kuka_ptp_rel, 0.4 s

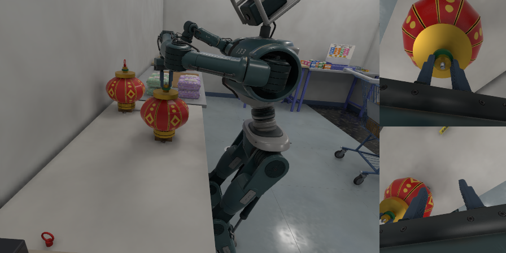R joints 101 89 -79 123 -88 93 62, 380 -387 1106, 31 0 -95, -44 -88 -15, 60. L joints 94 -10 -83 71 91 -97 -164, 414 -137 1049, 0 0 -100, 91 41 0, 30. Torso joints 421. Base. Camera 313 933 1319, -3 -91 -41, -100 -1 8

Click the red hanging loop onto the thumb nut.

L: PTP_REL {A1 -0.02, A2 0.00, A3 0.03, A4 -0.01, A5 -0.02, A6 -0.03, A7 1.93}
L: GRIP(43.8)
